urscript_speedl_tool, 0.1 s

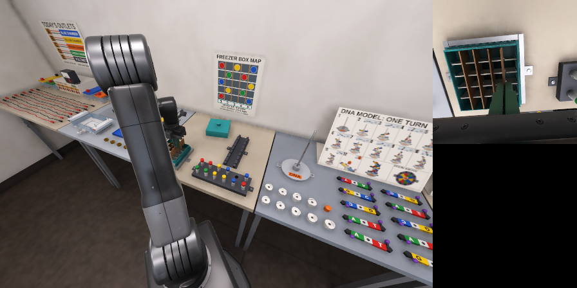R -204 552 605, 0 100 1, 91 0 -41, 1. Base. Camera 1443, 0 67 74, 100 0 0

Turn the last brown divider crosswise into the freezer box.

speedl(in_tool([0.000, -0.001, 0.014, 0.00, 0.00, 0.00]), a=5)
rq_move(255)
set_base([0.000, 0.000, 0.00])
